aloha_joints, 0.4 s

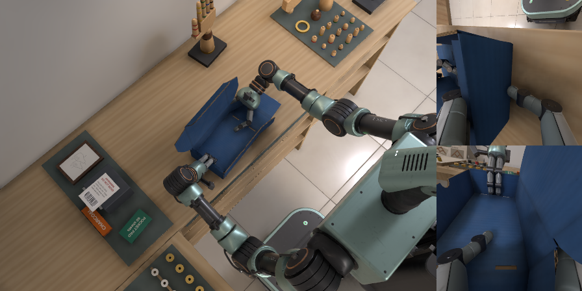R joints 39 2 42 66 -88 -21, 590 -44 21, -2 90 -43, 98 11 19, 58, tips 0 -36 145, 12 41 146, -12 39 147. L joints 18 5 89 40 -99 -75, 526 138 12, 9 -56 -82, -9 82 -56, 18, tips 0 6 139, 12 -30 146, -12 -30 146. Torso joints 683. Base. Camera 158 432 1402, 27 -26 -93, -71 -71 -1
[0.320, 0.090, 1.548, 0.691, -1.731, -1.311, 0.15, 0.000, 0.006, 0.139, 0.012, -0.030, 0.146, -0.012, -0.030, 0.146, 0.676, 0.028, 0.729, 1.148, -1.545, -0.372, 0.46, 0.000, -0.036, 0.145, 0.012, 0.041, 0.146, -0.012, 0.039, 0.147, 0.683, 0.000, 0.000, 0.000]

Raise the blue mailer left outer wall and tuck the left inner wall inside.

[0.333, 0.086, 1.542, 0.686, -1.753, -1.295, 0.15, 0.000, 0.010, 0.142, 0.012, -0.027, 0.146, -0.012, -0.026, 0.146, 0.666, 0.029, 0.706, 1.149, -1.525, -0.409, 0.48, 0.000, -0.040, 0.145, 0.012, 0.038, 0.146, -0.012, 0.038, 0.147, 0.680, 0.000, 0.000, 0.000]
